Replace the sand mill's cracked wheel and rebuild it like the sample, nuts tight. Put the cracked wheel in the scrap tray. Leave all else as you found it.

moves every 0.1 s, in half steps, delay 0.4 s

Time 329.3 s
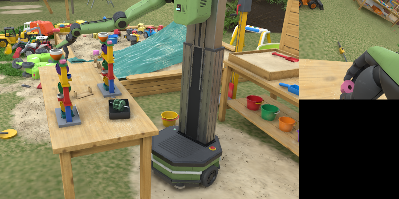C525 R361656746500600500404500528022t515529625i522565625m504566626r487560622e456595757

R502452500e500454500
R500454500e500452500
R500452500e500454500
R500452500e500454500
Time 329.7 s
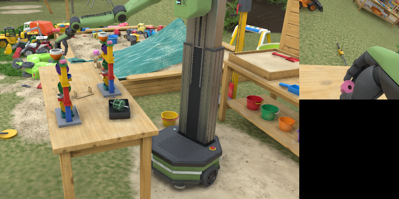C525 R361647746500600500404500528022t515529625i522565625m504566626r487560622e456586757

R500450500e500456500
R500454500e500456500
R502456500e500458500
R502458500e500454500
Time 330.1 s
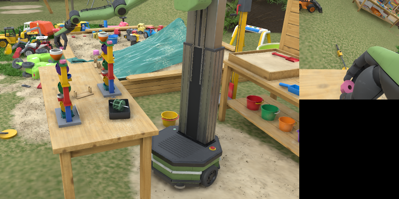C525 R361637746500600500404500528022t515529625i522565625m504566626r487560622e456576757

R500462500e498452498
R500472500e499460496
R500480500e500476498
Re500490500
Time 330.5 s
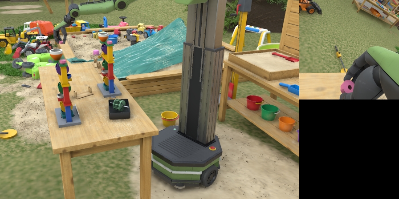C525 R361627746500600500404500528022t515529625i522565625m504566626r487560622e456566757

hold
hold
hold
R511494488502498498500
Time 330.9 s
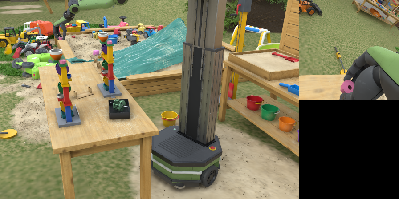C525 R361623746500600500404500528022t515529625i522565625m504566626r487560622e456560757

R523490476505496497500
R542488464507494497500
R553482458507492497500
R555482460505492497500
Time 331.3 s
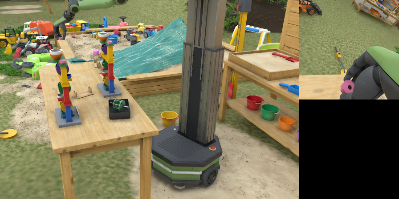C525 R362623746501600501404500527022t515529625i522565625m504566626r487560622e456561757

R546482466504492499500t500512497i499493498m500494498
R542484472502494498500t500513497
R549484471502494500500t501514496i499492497
R568478467502492500500
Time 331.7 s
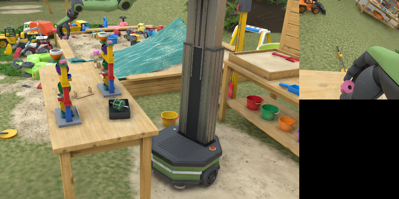C525 R372620738502600505403501522022t515529625i522565625m504566626r487560622e463571760

R586472460502488502500
R596468460500488502500
R601470463498488502500
R602472468498486502500
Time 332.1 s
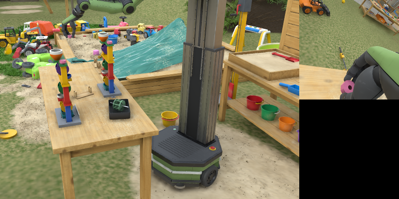C525 R383616733502600507401500517021t515529624i521565625m504566626r487560622e469578764

R602476472496486501500
R603482476494488501500
R600488482494488499500
R588496487495490497500
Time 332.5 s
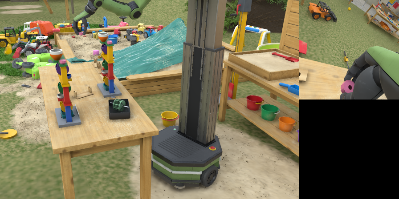C525 R403610726499600506400498508021t515529624i521565625m504566626r487560622e479586770

R575500491497492495500
R558504494497494495500
R544504495497496495500t500509498i500495499
R525504497
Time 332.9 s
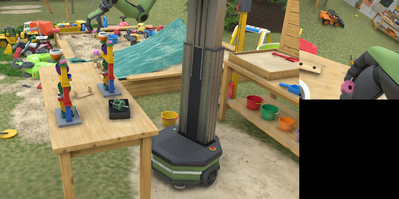C525 R423607722498600502400498500021t515529624i521565625m504566626r487560622e489591775

hold
Rm500495498
hold
hold
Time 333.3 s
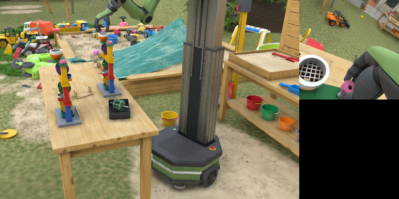C525 R432608721500600500400500497021t515529625i521565625m504566626r487560622e494593777

hold
R500500498
hold
hold
hold
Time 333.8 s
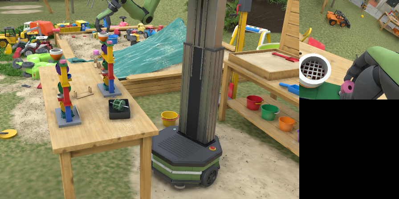C525 R433608721500600500400500497022t515529625i521565625m504566625r487560622e495594776

hold
R500504500500498500500
R500506500
R500510500502498500500
R500510500500498500500
R500510500500498500500
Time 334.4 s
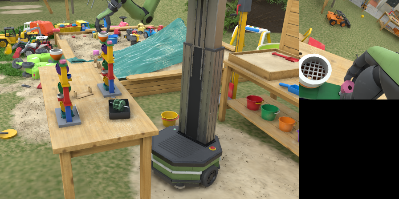C525 R433608721501600500400501497022t515529625i521565625m504566625r487560622e495594776

R500508500
R500508500500498500500
R500508500
R500510500500498500500
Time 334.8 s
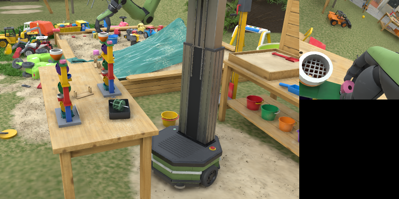C525 R433610721501600500400501495022t515529625i521565625m504566625r487560622e496594777

R500510500
R500508500500498500500
R500506500
hold
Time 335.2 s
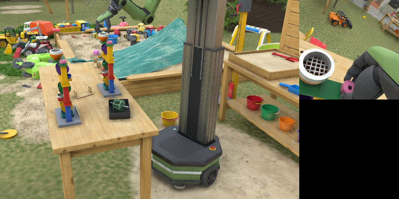C525 R432611721500600500400500494022t515529625i521565625m504566625r487560622e497594777

R500502500
Rt500512497i499494499m501494498
Rt500513496i499493498
Rt500507498i500497499m500497499
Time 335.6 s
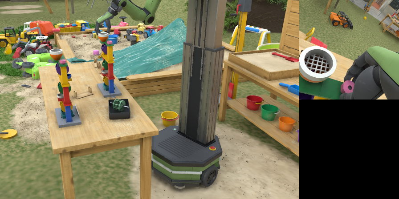C525 R432613721500600500400500493021t515529625i521565625m504565625r487560622e497595778

Rt500499500i501500500m499500500
Rt500498500i500502500m500502500r500502500
Rt500497500i500503500m500503500r500503500
Rt500497500i500504500m500504500r500505500
Rt500492500i500508500m500507500r500512500
Rt500485500i500515500m500515500r500519500
Rt500482500i500518500m500517500r501517500
Rr500516500
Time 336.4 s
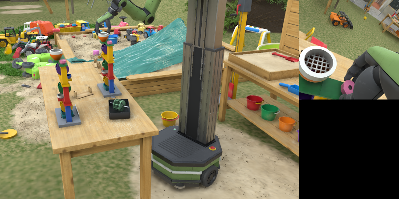C525 R432613721500600500400501493027t515526625i521567625m504568625r487562622e497595778

hold
hold
hold
hold
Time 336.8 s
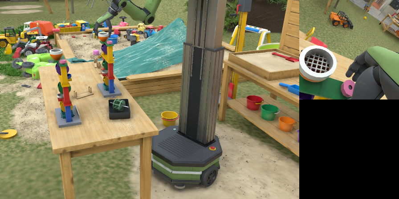C525 R432613721500600500400500493060t514509625i522585625m503585625r488582622e497595778

hold
R484502499500502500500
R469502494500504500500
R462502486500502500500
R466500479500498502500
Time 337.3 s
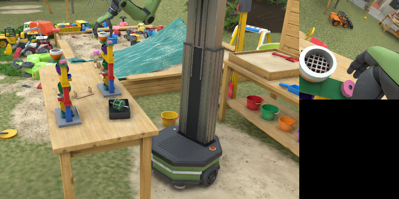C525 R432613721500600500400500493067t514505625i522588625m503588625r487589622e497595778

R469500483
R469498492500502502500t501503500
R467500501500508500500t501506500
R469500510500510500500t499509500
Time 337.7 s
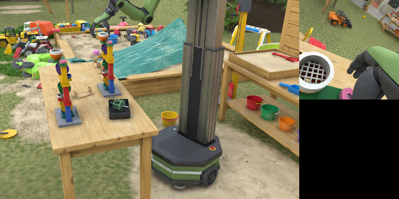C525 R427614719501600500400501494068t514505625i522588625m503588625r487589622e494594774

R475500521500512500500t496510500
R483502531500514500500t493509500
R497502536502514500500t491506500
R509502535502512500500t490501500
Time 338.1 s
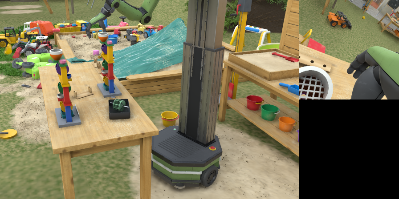C525 R421614718500600500400500497073t520500624i522588625m503588625r487589622e490592771

R521502529t492497500
R527502518t494494500
R529502506500496500500t497491500
R530502494500492500500t500489500
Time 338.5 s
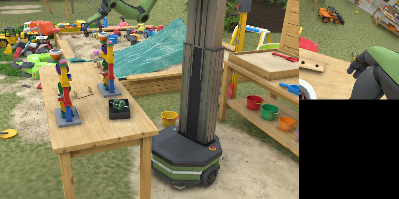C525 R418613723500600500400500507059t517514624i522588625m503588625r487589622e488591775

R524500480500488500500t503489500
R518500471500484500500t505491500
R507498467498486500500t508494500
R495498466498488500500t509498500
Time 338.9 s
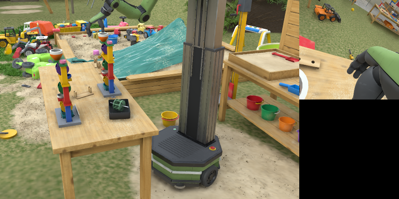C525 R422614726500600500400500508061t508512624i522588625m503588625r487589622e491592778

R483498472500492500500t510502501
R475500481t508505501
R471500494500504500500t505507501
R472502509500508500500t501509501
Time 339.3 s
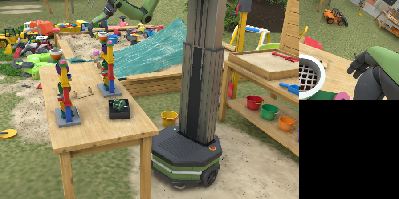C525 R425614721500600500400500498074t509499623i522588625m503588625r487589622e493593775

R477500522500512502500t498510500
R486500530500514502500t495510500
R497500534500514500500t493507500
R507502536502512500500t491503500
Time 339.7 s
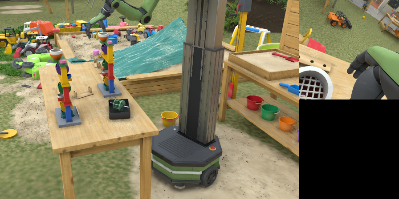C525 R421614718500600500400500497074t521499624i522588625m503588625r487589622e490592771

R518502530502508500500t490498500
R527504520t490494500
R531502506500496500500t493491500
R532502492500492500500t497488500
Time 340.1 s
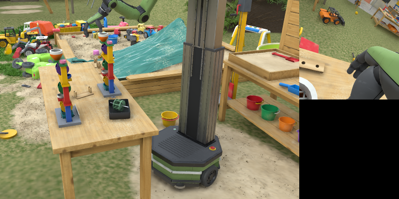C525 R418613723500600500400500507060t522513624i522588625m503588625r487589622e489591775

R527500479500488500500t501488500
R518500471500484500500t503489500
R505500466500484500500t507493500
R494500468500488500500t509497500
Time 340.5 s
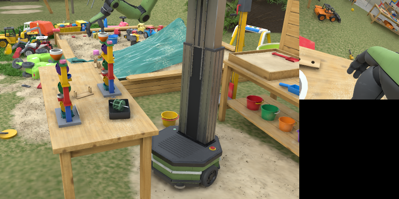C525 R422614726500600500400500507060t509513624i522588625m503588625r487589622e492592779

R485498474500494500500t510501500
R475498481t509505501
R471500494500504500500t505507501
R470502506500508500500t501509500
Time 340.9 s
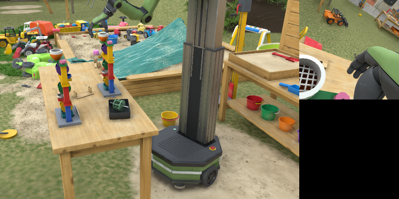C525 R425614721500600500400500497074t508498623i522588625m503588625r487589622e493593775

R475500521500512500500t498510500
R484500529500514502500t496509500
R497500536502514500500t493507500
R509502537502512500500t491503500
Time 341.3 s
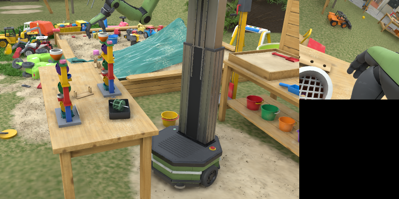C525 R421614718500600500400500497075t521498624i522588625m503588625r487589622e490592771

R518502530502508500500t490499500
R527504518t491494500
R532502504500496500500t494491500
R532502492500492500500t497489500
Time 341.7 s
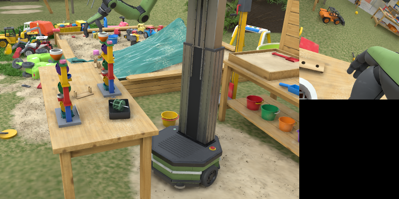C525 R418614723500600500400500507061t522512624i522588625m503588625r487589622e489591775

R526500481500486500500t501488501
R518500471500484500500t504489500
R505500466500486500500t507492500
R495500466498488500500t509497501
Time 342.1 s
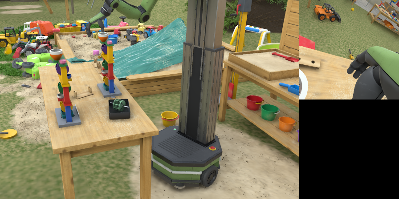C525 R422614726500600500400500507060t509513624i522588625m503588625r487589622e492592778

R485500472t510501501
R477500483500498500500t509506501
R472498496500502500500t506509501
R472500509500508500500t502510501
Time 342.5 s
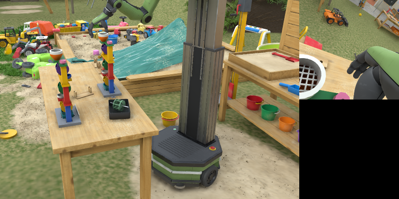C525 R425614721500600500400500497074t508498623i522588625m503588625r487589622e493593774

R475500521500512502500t499511501
R484500529500514500500t496510501
R497502534502514500500t493508500
R507502536502512500500t491503500
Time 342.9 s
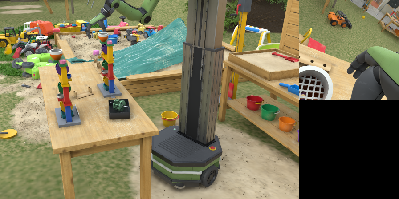C525 R421614718500600500400500496074t521498624i522588625m503588625r487589622e490592771

R518502530502508500500t490499499
R527502520t491495499
R532502504500496500500t493491499
R530500492500492500500t497488500
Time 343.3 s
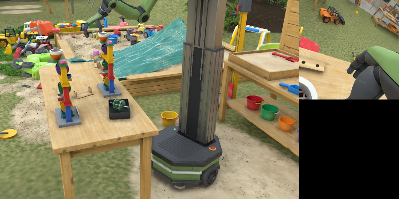C525 R418614723500600500400500506060t522513625i522588625m503588625r487589622e489591775

R526500481500488500500t501487500
R518500471500484500500t504489500
R507500467500484500500t507492500
R495500466500488500500t509497501
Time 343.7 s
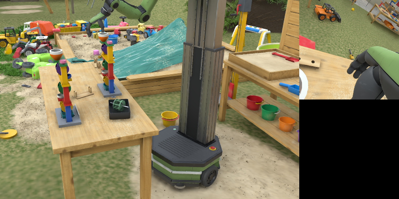C525 R422614726500600500400500507059t509514624i522588625m503588625r487589622e492592778

R483500472498494500500t510501501
R475500481t509505501
R471498494500502502500t506508501
R470500506500506500500t502510501
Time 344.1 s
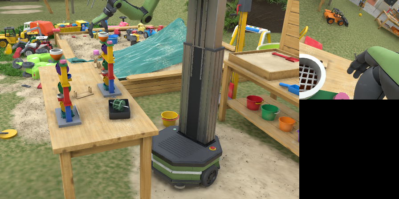C525 R425614721500600501400500497074t508499623i522588625m503588625r487589622e493593774

R482500509500506500500t498509500
R494500507t495509500
Rt494505500
Rt494502500
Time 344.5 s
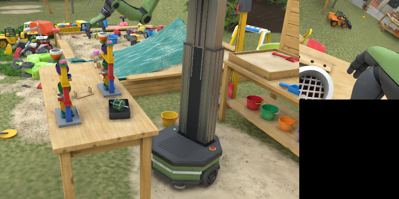C525 R420614718500600500400500496073t521499624i522588625m503588625r487589622e490592771

R502502502t493500500
R495502513500506500500t492499500
R492502527500512500500t491498500
R499502535502512500500
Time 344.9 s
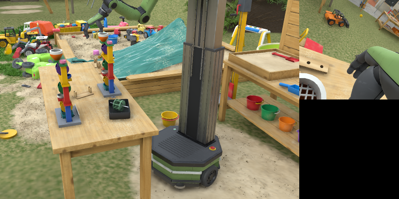C525 R419614719500600500400500498064t521509624i522588625m503588625r487589622e490592772

R509504535502510500500t490496499
R519502526500508500500t493493499
R529502518t494491499
R530502504500498500500t499491499
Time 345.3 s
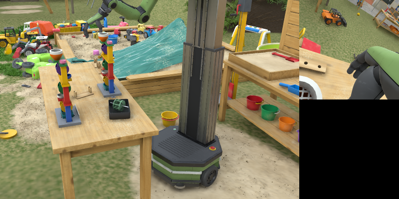C525 R417614721500600500400500504062t517511625i522588625m503588625r487589622e489591774

R528500491500492500500t502490499
R522500480500486500500t504493500
R516500473500484500500t506496500
R508500471500486500500t506499501
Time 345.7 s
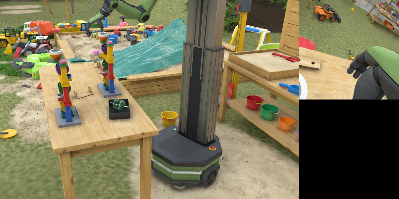C525 R421614726500600500400500509065t508508624i522588625m503588625r487589622e491591779

R500498471500488500500t507502501
R490500478500492500500t505504501
R483500484t504506501
R477502491t502507501
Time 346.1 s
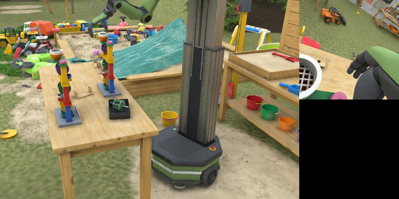C525 R425615722500600500400500499073t511500623i522588625m503588625r487589622e494593776

R476500495500502500500t500509501
R473500501500506500500t498511501
R471500504500506500500t497514501
R471502502t495511500
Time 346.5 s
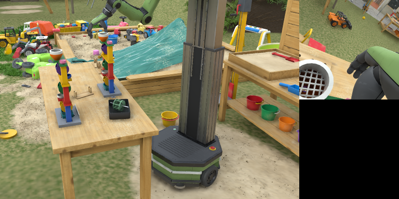C525 R423614718500600500400500495075t518498624i522588625m503588625r487589622e492593773

R481502494500498500500t494507499
R506500479500490500500t497501499
R533498470500482500500t499496500
R551500482500484500500t500494500
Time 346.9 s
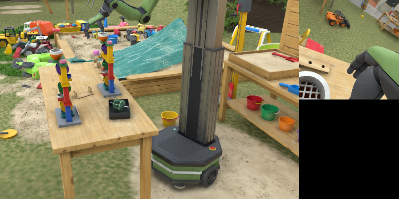C525 R418614718500600500400500498066t518507625i522588625m503588625r487589622e489592771

R552500504
R540500533500506500500t501498500
R521500547500516500500
R498500528
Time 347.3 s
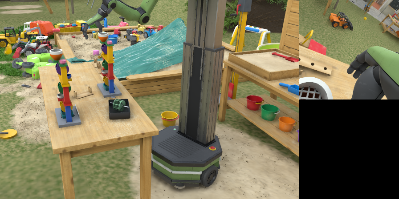C525 R421614714500600500401500490064t514509624i522588625m503588625r487589622e492594769

R482500500
R477500485
R477500483
R474500489t503507501
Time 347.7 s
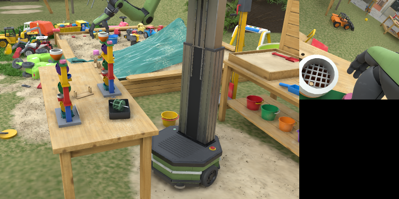C525 R428614720500600500400500493067t515506624i522588625m503588625r487589622e495594775

R469500494500502502500t504510501
R464500499500504502500t505513501
R463500501500506502500t503517501
R462500496t500521501
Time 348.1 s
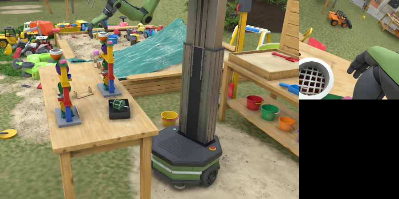C525 R424614719501600500400501495075t512498624i522588625m503588625r487589622e493593773

R467502491500498500500t495520500
R500502480500490500500t496506500
R533498470500482500500t498495500
R555498481500484500500t499492500
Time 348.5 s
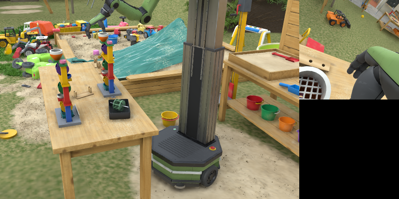C525 R420614718500600500400500498071t521502624i522588625m503588625r487589622e489592771

R555498503t499493500
R538500532500506500500
R519500547500516500500
R498500530
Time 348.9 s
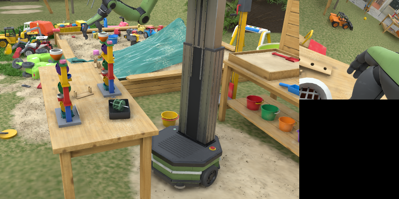C525 R421614714500600500401500490061t516512624i522588625m503588625r487589622e492594769

R484500501
R477500485
R477500483
R474500489t503508501
